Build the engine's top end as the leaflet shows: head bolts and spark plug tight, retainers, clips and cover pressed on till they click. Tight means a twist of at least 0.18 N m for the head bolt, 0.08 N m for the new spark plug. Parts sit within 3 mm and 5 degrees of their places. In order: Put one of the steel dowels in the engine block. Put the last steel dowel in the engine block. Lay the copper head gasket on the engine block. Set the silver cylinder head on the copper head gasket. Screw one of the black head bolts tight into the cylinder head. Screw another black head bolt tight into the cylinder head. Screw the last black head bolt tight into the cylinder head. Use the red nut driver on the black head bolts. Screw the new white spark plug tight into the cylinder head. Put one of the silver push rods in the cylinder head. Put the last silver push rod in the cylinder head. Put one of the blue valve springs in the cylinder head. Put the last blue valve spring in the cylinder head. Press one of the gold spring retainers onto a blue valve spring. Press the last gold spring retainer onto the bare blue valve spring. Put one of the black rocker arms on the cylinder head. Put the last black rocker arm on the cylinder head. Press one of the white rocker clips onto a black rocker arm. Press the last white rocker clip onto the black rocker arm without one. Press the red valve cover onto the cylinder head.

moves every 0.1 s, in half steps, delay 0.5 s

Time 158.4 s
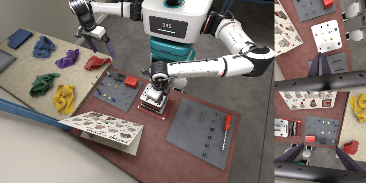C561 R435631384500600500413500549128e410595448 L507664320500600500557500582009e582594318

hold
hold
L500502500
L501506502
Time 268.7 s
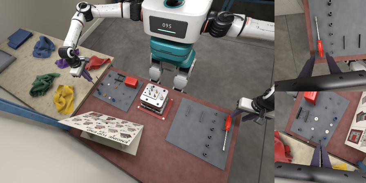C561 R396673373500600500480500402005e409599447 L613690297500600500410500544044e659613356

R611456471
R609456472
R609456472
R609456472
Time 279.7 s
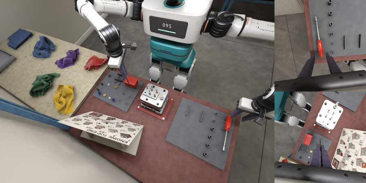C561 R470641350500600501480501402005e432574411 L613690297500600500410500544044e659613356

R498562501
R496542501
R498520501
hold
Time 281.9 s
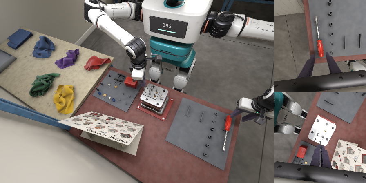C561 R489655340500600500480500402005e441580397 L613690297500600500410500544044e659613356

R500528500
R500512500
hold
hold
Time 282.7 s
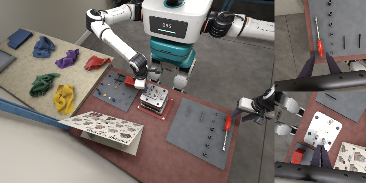C561 R489673340501600500480500402005e440587395 L613690297500600500410500544044e659613356

R500498500
R500486500
R500470500
R500452500e506472511
R493444500500500500517
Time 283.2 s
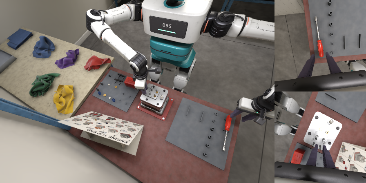C561 R489673340501600500480500402015e440587395 L613690297500600500410500544044e659613356

R464466505
R427502510
R406538511
R401560512
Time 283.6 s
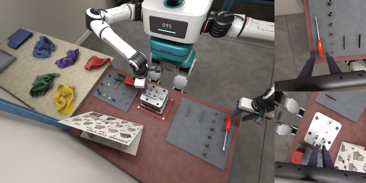C561 R489669340501600500480500402015e440584396 L613690297500600500410500544044e659613356

R402570514501500502500
R402570514
R401570512
R401568512
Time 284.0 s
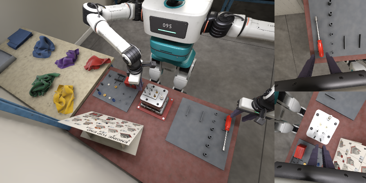C561 R478665342501600500480500402032e432584403 L613690297500600500410500544044e659613356

R401568512
R403568511
R413564511
R427556510e488526514
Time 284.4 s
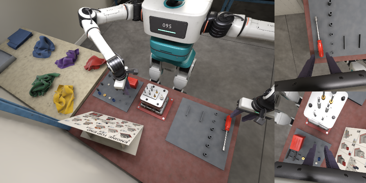C561 R459678345501600500480500402032e425591409 L613690297500600500410500544044e659613356

R450550508
R470544503
R486530501
R497516500
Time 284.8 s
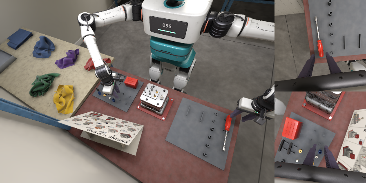C561 R437693347501600500480501402032e418601415 L613690297500600500410500544044e659613356

hold
hold
hold
R498512497
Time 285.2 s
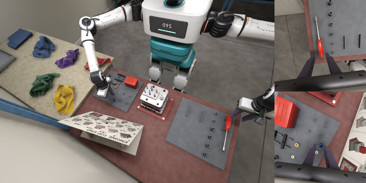C561 R425705349501600500480501402032e416607417 L613690297500600500410500544044e659613356

R495524494
R498530497
R499526498
R500520500
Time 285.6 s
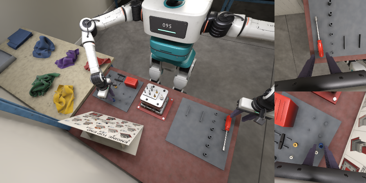C561 R425707349500600500480500402032e416608417 L613690297500600500410500544044e659613356

R500512500500500500468
R500506500
hold
hold
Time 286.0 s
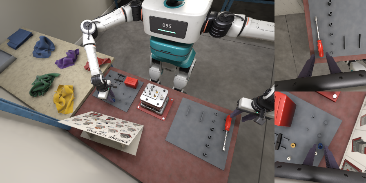C561 R424712348500600500480500402032e417611415 L613690297500600500410500544044e659613356

hold
hold
R500498500
R500486500
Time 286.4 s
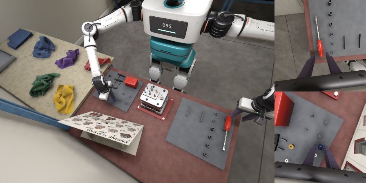C561 R424714348500600500480500402032e417612415 L613690297500600500410500544044e659613356

R502468499500498500500
R513444498500494500500
R530424497500486500500
R556420495500472500500
R580426492502460499500
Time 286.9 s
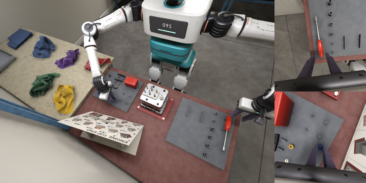C561 R424714349500600500480500402019e417611415 L613690297500600500410500544044e659613356

R591432491503456500500e520460477
R593434490500456500500e525458473
R593432490500456500500
R591432491502456499500
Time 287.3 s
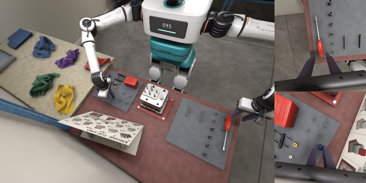C561 R429700348500600499488499401019e417604417 L613690297500600500410500544044e659613356

R593432490502456499500
R593434490502456499500
R593434490499456498500
R594434489499456498500
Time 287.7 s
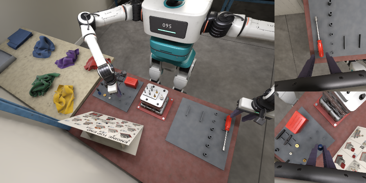C561 R449685345499600500522500402019e422595411 L613690297500600500410500544044e659613356

R596440490502456499500
R597448489502456499500
R602464488500458500500
R600484489499464498500
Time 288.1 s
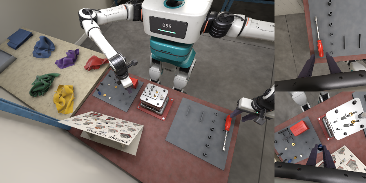C561 R469670343500600500553501415019e430588404 L613690297500600500410500544044e659613356

R581508491499476498500
R558524494499488498500
R529532495e519508485
R509532498
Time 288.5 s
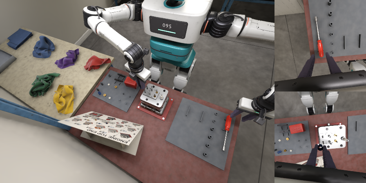C561 R491657341500600500578501438019e442584394 L613690297500600500410500544044e659613356

R500520500
hold
hold
hold
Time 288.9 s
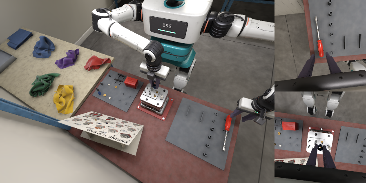C561 R507660339500600500587500451019e451585388 L613690297500600500410500544044e659613356

R501516502
R501530502
R500538500
R500536500
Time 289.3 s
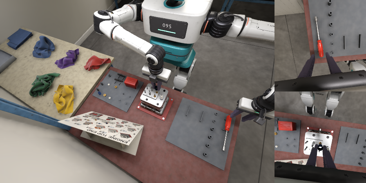C561 R507663339500600500587500451019e451586388 L613690297500600500410500544044e659613356

R500532500
R500524500
R500514500
hold
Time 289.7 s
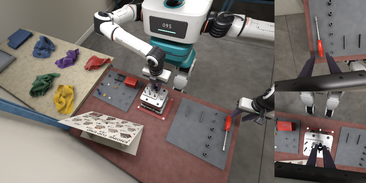C561 R507668339500600500587500451019e451588387 L613690297500600500410500544044e659613356

hold
R500500500500500500514
R500500500500500500506
hold
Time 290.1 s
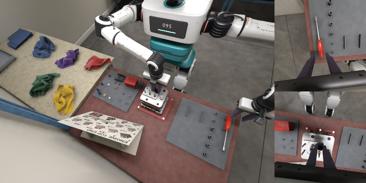C561 R507674339500600500587500451019e450591386 L613690297500600500410500544044e659613356

hold
hold
hold
R500498500
R500486500
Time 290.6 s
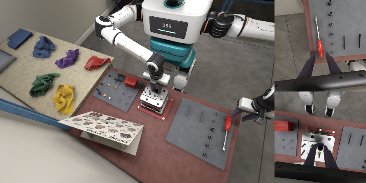C561 R507674339500600500587500451033e450591386 L613690297500600500410500544044e659613356

R500468500
R500448500
R493436500500500500507
R457446510500498500500
R417466520
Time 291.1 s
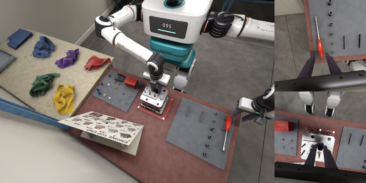C561 R507674339500600500587500451025e450590386 L613690297500600500410500544044e659613356

R392500527500496500500
R383528528501494502500
R383544528503494500500
R385546527503494500500
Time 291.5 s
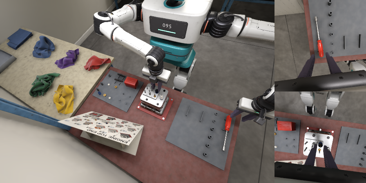C561 R505662339500600500587500451025e447585390 L613690297500600500410500544044e659613356

R385548527501494502500e442526562
R386550529e448524564
R388550527500496500500e453530563
R387550526500494500500e460532560
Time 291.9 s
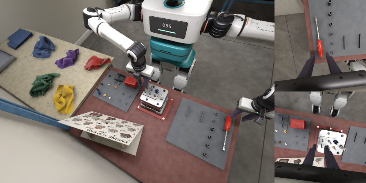C561 R482663345500600499589500454032e430589403 L613690297500600500410500544044e659613356

R385550527501494502500
R385550527501494502500
R387548526498494501500
R385548527498494501500
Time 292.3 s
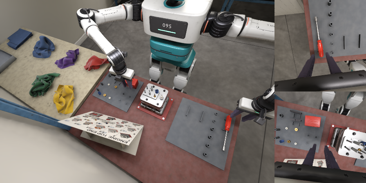C561 R456674352500600500591500458032e418595418 L613690297500600500410500544044e659613356

R385550527
R388550527501496502500
R398546525500494503500e495518519
R412542519498496501500
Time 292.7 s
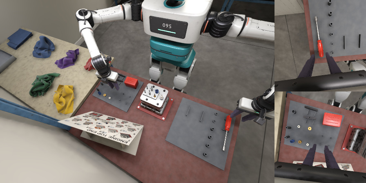C561 R431686358501600500593500462032e411603430 L613690297500600500410500544044e659613356

R438540514
R462540509
R482528503
R497516500
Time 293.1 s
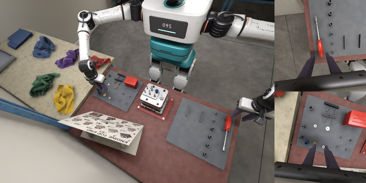C561 R406697364501600501594500466032e409609436 L613690297500600500410500544044e659613356

R502506499
hold
hold
R496512495
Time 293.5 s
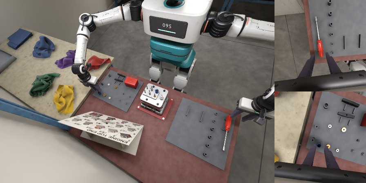C561 R394705367501600500594499467032e409613436 L613690297500600500410500544044e659613356

R497526492
R498530494
R499526498
R500518500
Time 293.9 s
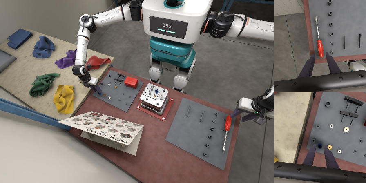C561 R394707367500600500594500467032e409613436 L613690297500600500410500544044e659613356

R500512500500498500468
R500506500
hold
hold
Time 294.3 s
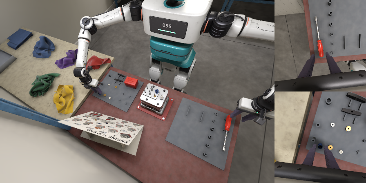C561 R393712366500600500594500467032e410616433 L613690297500600500410500544044e659613356

R500500500
hold
R500498500
R500488500
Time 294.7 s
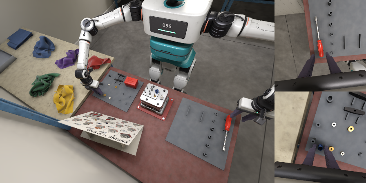C561 R393714366500600500595500468020e410617433 L613690297500600500410500544044e659613356

R500474500
R500456500
R506442498
R531428491500502500500
R564424482e502456503
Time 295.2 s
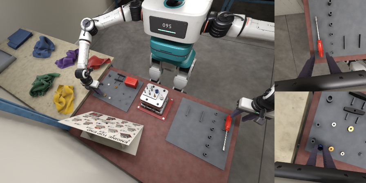C561 R393714366500600500595500467019e410617433 L613690297500600500410500544044e659613356

R588432473503504500500e506462488
R603446470502506499500e509468476
R609454468502506499500e511472469
R607454469502504499500e515474461
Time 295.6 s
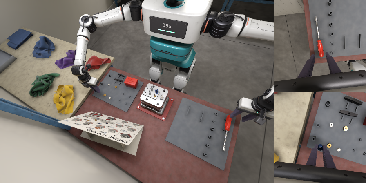C561 R396701365500600499594500467019e409611436 L613690297500600500410500544044e659613356

R609452468500504497500
R609452468499506498500
R609452468500506500500
R609452468502506499500
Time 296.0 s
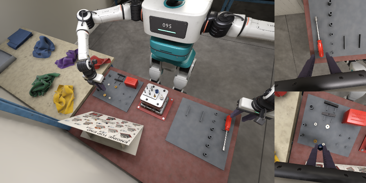C561 R417688359499600500593501463019e411603431 L613690297500600500410500544044e659613356

R607454466
R607452469499504498500e547466439
R607452469499506498500e552466440
R609452468500506500500e560468440
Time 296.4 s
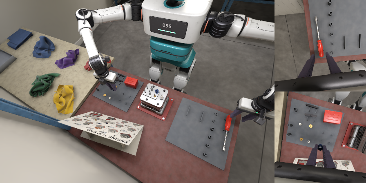C561 R441677351499600500592501460019e416597421 L613690297500600500410500544044e659613356

R609456468500506500500e565472440
R609458465499506498500e570476444
R609468468499504498500e574482446
R603480470500504500500
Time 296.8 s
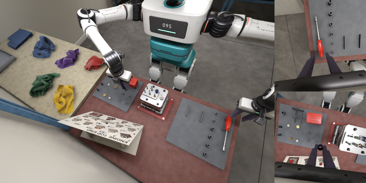C561 R465666344500600500590500456019e426590407 L613690297500600500410500544044e659613356

R583500474
R561522481
R530534490
R508532497
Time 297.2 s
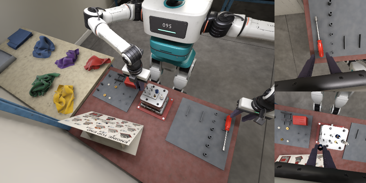C561 R489658337500600501588501452019e442585394 L613690297500600500410500544044e659613356

R500520500499500498500
hold
hold
hold
